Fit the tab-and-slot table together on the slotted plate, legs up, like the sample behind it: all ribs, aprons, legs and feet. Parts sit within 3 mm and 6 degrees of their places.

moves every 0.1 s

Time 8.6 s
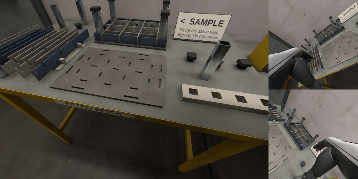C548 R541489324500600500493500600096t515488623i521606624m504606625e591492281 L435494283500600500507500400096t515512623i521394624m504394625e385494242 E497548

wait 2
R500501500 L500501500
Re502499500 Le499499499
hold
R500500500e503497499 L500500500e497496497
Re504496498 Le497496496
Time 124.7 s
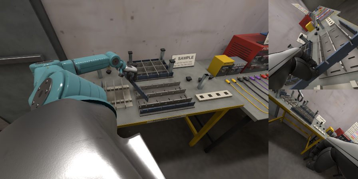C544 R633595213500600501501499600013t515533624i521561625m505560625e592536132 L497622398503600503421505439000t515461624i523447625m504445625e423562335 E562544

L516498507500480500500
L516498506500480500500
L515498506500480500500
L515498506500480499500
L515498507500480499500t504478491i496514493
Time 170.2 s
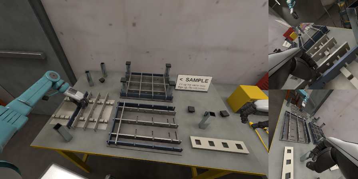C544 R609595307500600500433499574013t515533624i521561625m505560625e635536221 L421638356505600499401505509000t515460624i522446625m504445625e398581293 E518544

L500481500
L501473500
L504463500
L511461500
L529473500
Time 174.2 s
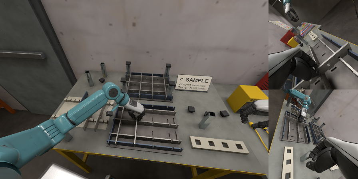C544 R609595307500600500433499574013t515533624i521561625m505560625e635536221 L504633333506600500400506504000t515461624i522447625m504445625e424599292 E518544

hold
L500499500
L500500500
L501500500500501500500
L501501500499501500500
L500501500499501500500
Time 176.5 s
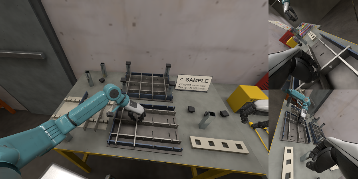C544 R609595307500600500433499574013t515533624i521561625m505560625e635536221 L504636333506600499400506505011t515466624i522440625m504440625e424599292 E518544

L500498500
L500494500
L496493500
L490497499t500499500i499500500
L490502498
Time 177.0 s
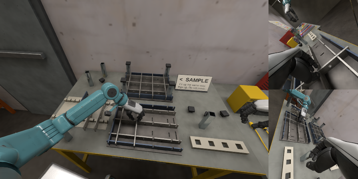C544 R609595307499600500433499574013t515533624i521561625m505560625e635536221 L502634333506600499400506505012t515467624i522440625m504440625e422599292 E518544

L494506499
L498507500
hold
L500498500
L499491500
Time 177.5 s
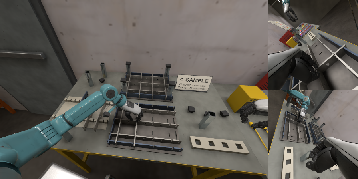C544 R609595307500600500433499574013t515533624i521561625m505560625e635536221 L501635333506600499400506505011t515466624i521440625m504440625e421599291 E518544

L490486504
L474486510500501500500
L459489515
L450494517500501500500
L446498518
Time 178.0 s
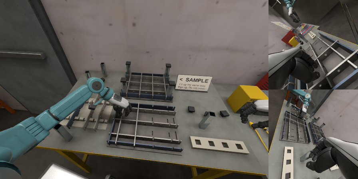C544 R610595307499600501433499574013t515533624i521561625m505560625e635536221 L483630339506600500400506507011t515466624i521440625m504440625e412594291 E518544

L445498519500501501500
L445498520
L445498520500501500500
L445498519500501500500
L445498519
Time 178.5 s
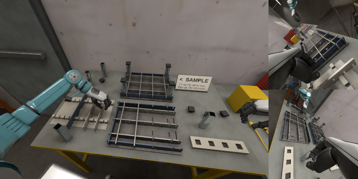C544 R609595307499600501433499574013t515533624i521561625m505560625e635536221 L454629348506600500401506508011t515466624i521440625m504440625e400586290 E518544

L449500518500501501500
L453504517
L465509513
L482513507501500500500
L495512502
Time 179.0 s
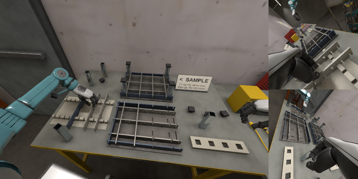C544 R610595307500600500433499574013t515533624i521561625m505560625e635536221 L436632354506600500401506509011t515466624i521440625m504440625e398582291 E518544

L499507500500500501500
L500502500
hold
hold
L500504500
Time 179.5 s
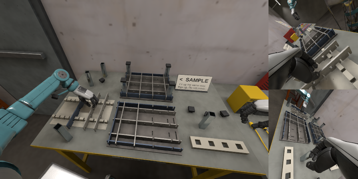C544 R609595307500600500433499574013t515533624i521561625m505560625e635536221 L436634354505600500401505509011t515466624i521440625m504440625e398582291 E518544

L499507501
L499511501
L500512501500501500500
L500510500
hold
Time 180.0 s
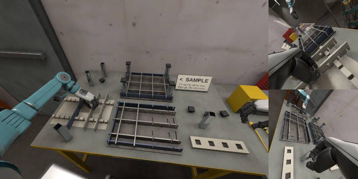C544 R609595307500600500433499574013t515533624i521561625m505560625e635536221 L436639355505600500401505510011t515466624i521440625m504440625e400584292 E518544

hold
hold
Lt500496500i500505500m500504500
hold
Li500506500m500505500
Lt500497500i500506500m500505500
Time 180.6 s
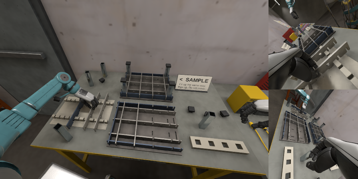C544 R609595307500600500433499574013t515533624i521561625m505560625e635536221 L436639355505600500401505510003t515463624i521445626m504445625e400584292 E518544

Lt500499500m500505500
Lt500498500i500503499m500501500
Lt501490497i499507497m501502498
L499501500t502483494i499511495m501504497
Lt502481492i499513494m501506496
Lt502481493i498514494m500507497
Lt502482493i498514494
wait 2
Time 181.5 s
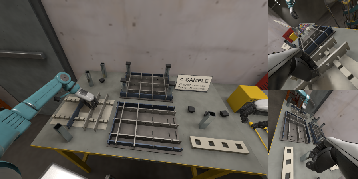C544 R609595307500600500433499574013t515533624i521561625m505560625e635536221 L436639355505600500401505510000t515461624i521447626m504446625e400584292 E518544

L500497500
L500492500
L500482500
L500473500
L502465500
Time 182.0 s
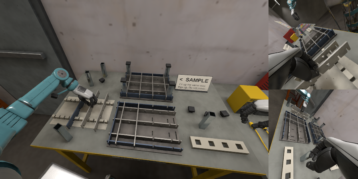C544 R609595307500600500433499574013t515533624i521561625m505560625e635536221 L436631354505600500401505510000t515461624i522447626m504446625e398582292 E518544

L507461498
L523471494
L541486489
L552497486
L553499485
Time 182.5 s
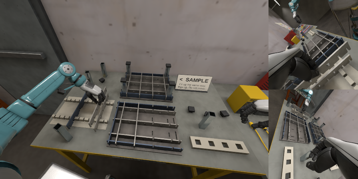C544 R609595307500600500433499574013t515533624i521561625m505560625e635536221 L453622350505600500401505510000t515461624i522447626m504446625e398582292 E518544

L553499485
L553498485
L553498486
L553499486
L553499485
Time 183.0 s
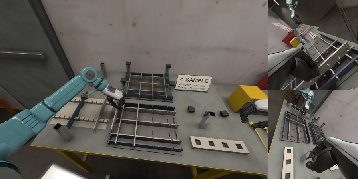C544 R609595307500600500433499574013t515533624i521561625m505560625e635536221 L481622343505600500401505510000t515461624i522447626m504446625e409589295 E518544

L552499485
L552498485
L553498485
L553498485
L552498486
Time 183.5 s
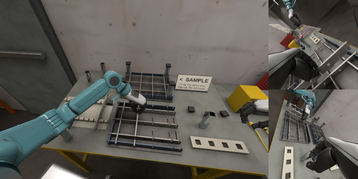C544 R609595307500600500433499574013t515533624i521561625m505560625e635536221 L508622336505600500401505510000t515461624i522447626m504446625e426593300 E518544

L549499486
L545500487
L534505491
L522510494
L510512497
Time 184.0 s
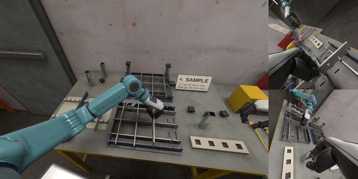C544 R609595307500600500433499574013t515533624i521561625m505560625e635536221 L526625331505600500401505510000t515461624i522447626m504446625e441595301 E518544

L503510499
L500505500
hold
hold
hold
L500500499
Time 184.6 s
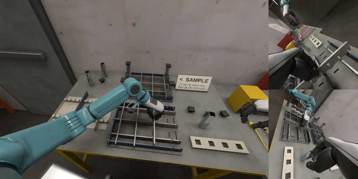C544 R609595307500600500433499574013t515533624i521561625m505560625e635536221 L527627331505600500401505510000t515461624i522447626m504446625e442596300 E518544

L500501499
L499502499500499499500
L499504500
L499508500500499499500
L500512500
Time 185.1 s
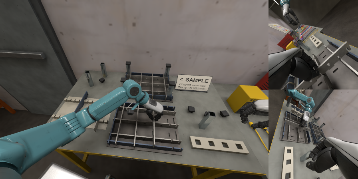C544 R609595307500600500433499574013t515533624i521561625m505560625e635536221 L526630331506600500401506509000t515461624i522447626m504446625e441597299 E518544

L500511499
L500507499
L500503500
hold
hold
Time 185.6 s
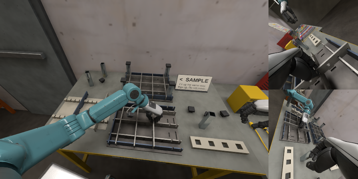C544 R609595307500600500433499574013t515533624i521561625m505560625e635536221 L526634331506600500401506509000t515461624i522447626m504446625e441598298 E518544

hold
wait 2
L501501500
L501503500499500499500
L500504500
L500503500
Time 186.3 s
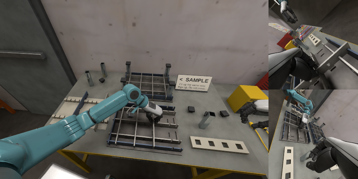C544 R609595307500600500433499574013t515533624i521561625m505560625e635536221 L527635331507600499401507509000t515461624i522447626m504446625e441599297 E518544

L500502500
hold
hold
hold
L500500500t501491497i499507498m500504498
Lt501500500i500501500m500501500
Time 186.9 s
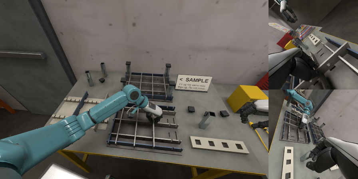C544 R609595307500600500433499574013t515533624i521561625m505560625e635536221 L527636331507600499401507509000t515462624i522447626m503446625e441599297 E518544

Lt500501500i500499500m500499500
Lt500501500i500498500m500498500
Lt500502500i500496500m500496500
Lt500504500i500494500m500494500
hold
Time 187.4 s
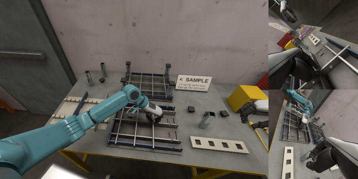C544 R609595307500600500433499574013t515533624i521561625m505560625e635536221 L527636331507600499401507509008t515465624i522442626m504441625e441599297 E518544

hold
hold
hold
L500497500
L499493500
L496493499
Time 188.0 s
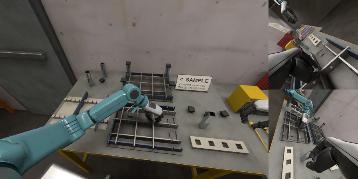C544 R609595307499600500433499574013t515533624i521561625m505560625e635536221 L526634331507600499401507509011t516466624i522440626m504439625e441599298 E518544

L490497499
L489503499
L493507499
L498507500
hold
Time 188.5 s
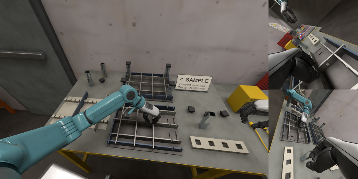C544 R609595307499600500433499574013t515533624i521561625m505560625e635536221 L523636331507600499401507509011t516466624i522440626m504439625e438599297 E518544

L500498500
L499491500
L491487503
L477486508
L462489513500500501500
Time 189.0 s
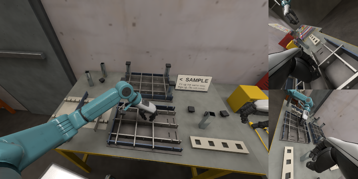C544 R609595307499600501433499574013t515533624i521561625m505560625e635536221 L517631333507600499401507509011t516466624i522440626m504439625e434598297 E518544

L453494516
L448498517
L447499517
L447498517
L447498517
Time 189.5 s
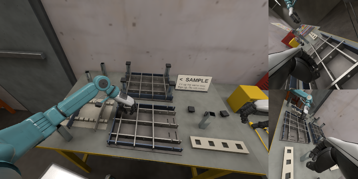C544 R609595307499600501433499574013t515533624i521561625m505560625e635536221 L492629340507600500401507509011t516466624i522440626m504439625e416593296 E518544

L447499518500501501500
L448498518
L448498517
L447498517
L450501516
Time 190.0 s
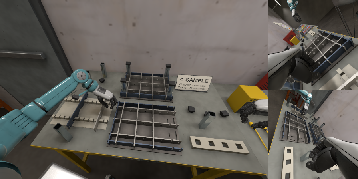C544 R609595307499600501433499574013t515533624i521561625m505560625e635536221 L462628350506600500401506510011t516466624i522440626m504439625e403586293 E518544

L456506515501500501500
L468510511
L484513505
L495512501
hold
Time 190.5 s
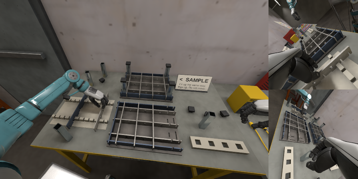C544 R609595307499600500433499574013t515533624i521561625m505560625e635536221 L451633353506600500401506510011t516466624i522440626m504439625e401584293 E518544

hold
hold
L500503501
L500507501499500500500
L500512501
L500513500
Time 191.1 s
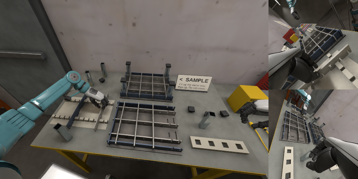C544 R609595307500600500433499574013t515533624i521561625m505560625e635536221 L451635353506600500401506510011t516466624i522440626m504439625e402585293 E518544

L499510500500500501500
hold
L500501500
hold
Lt500495500i499506500m501505500
hold
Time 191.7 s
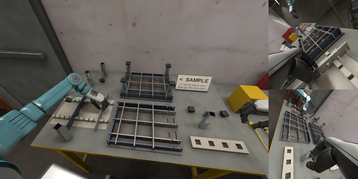C544 R609595307500600500433499574013t515533624i521561625m505560625e635536221 L451639353505600499401505510010t516466624i521441626m504440625e403586293 E518544

Li500507499m500505500
Lt499496500i500506499m500505500
Lt500501500i500502499m500505500
Lt500494498i499506498m500502499
Lt501486495i499510496m500503497
Lt502480492i499514494m500505496
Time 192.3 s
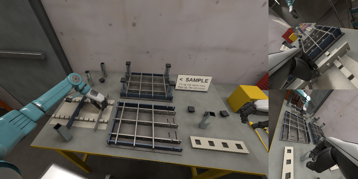C544 R609595307499600500433499574013t515533624i521561625m505560625e635536221 L451639353505600499401505510000t515462624i521447626m504446625e403586293 E518544

hold
Lm501506497
Li498514494
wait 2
L500496500
L500490500
L500480500
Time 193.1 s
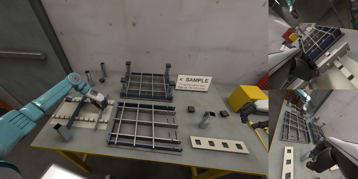C544 R609595307500600500433499574013t515533624i521561625m505560625e635536221 L451638353505600499401505510000t515461624i520447626m505446625e402585293 E518544

L501472500
L504463499
L512461497
L529473493
L546490488
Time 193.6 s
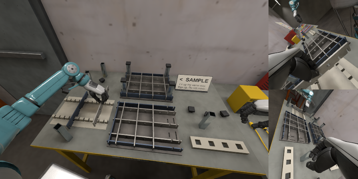C544 R610595307500600500433499574013t515533624i521561625m505560625e635536221 L456622352505600500401505510000t515461624i520447626m505446625e401582294 E518544

L555498485
L556498485
L556499485
L556499485
L556499485
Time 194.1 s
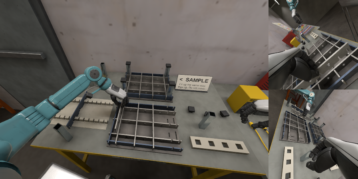C544 R610595307500600500433499574013t515533624i521561625m505560625e635536221 L485622345504600499401505510000t515461624i520447626m505446625e413588299 E518544

L555498486
L555498485
L555498485
L556499485
L556499486
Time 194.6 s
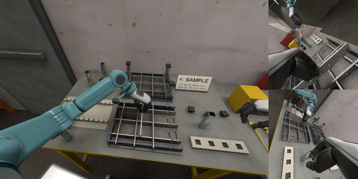C544 R609595307500600500433499574013t515533624i521561625m505560625e635536221 L514622338505600499401505510000t515461624i520447626m505446625e433592303 E518544

L555498486
L554498485
L553499485
L549499487
L538504490500500500500
